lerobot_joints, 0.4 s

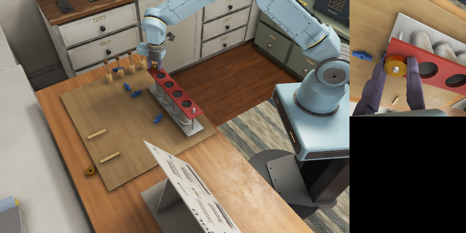R joints 26 49 18 77 -35 67 -87, 653 -166 995, 1 -1 -100, -91 42 -1, 29. Torso joints 580. Camera 640 693 1703, -4 -64 -76, -100 8 -2
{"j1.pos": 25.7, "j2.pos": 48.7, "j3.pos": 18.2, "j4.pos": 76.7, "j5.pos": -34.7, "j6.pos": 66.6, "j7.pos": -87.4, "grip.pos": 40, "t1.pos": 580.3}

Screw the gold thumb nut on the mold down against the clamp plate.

{"j1.pos": 20.7, "j2.pos": 48.5, "j3.pos": 10.5, "j4.pos": 75.4, "j5.pos": -28.0, "j6.pos": 66.5, "j7.pos": -58.8, "grip.pos": 28, "t1.pos": 580.3}
